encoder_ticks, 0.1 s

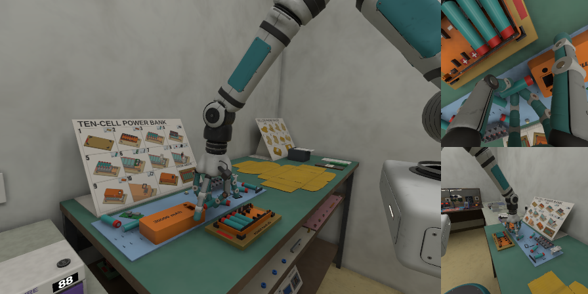R joints -4 30 113 -1 32 7, 564 31 44, 8 -1 -100, 100 -4 8, 16, tips 0 -16 147, 98 -32 141, 10 14 146, -9 12 146, -93 -30 143. Torso joints 647. Base. Camera 221 526 305, 53 -83 -16, -84 -54 3
2006,2394,3337,2035,2407,2130,16,0,-16,147,98,-32,141,10,14,146,-9,12,146,-93,-30,143,647,0,0,2048

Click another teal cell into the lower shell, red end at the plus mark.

2018,2351,3374,2068,2431,2284,2,0,-7,141,96,-31,143,7,8,143,-6,5,142,-90,-29,145,647,0,0,2048
